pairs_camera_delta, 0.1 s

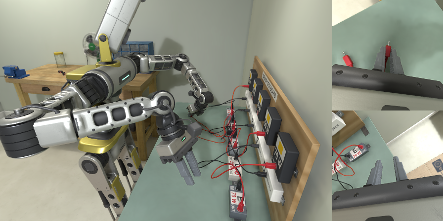R 69 171 534, 41 90 15, -57 38 -73, 27. L 152 25 1252, -28 43 86, 88 -24 41, 12. Base. Camera 1474, -3 -90 -44

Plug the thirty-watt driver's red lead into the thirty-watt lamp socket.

R: position x=+0 y=+0 z=+0 | L: position x=+2 y=-22 z=-14 rotation rx=-0.3 ry=+8.3 rz=+2.7 grip=-12 | base forward=+0 left=+0 turn_left=+0.0
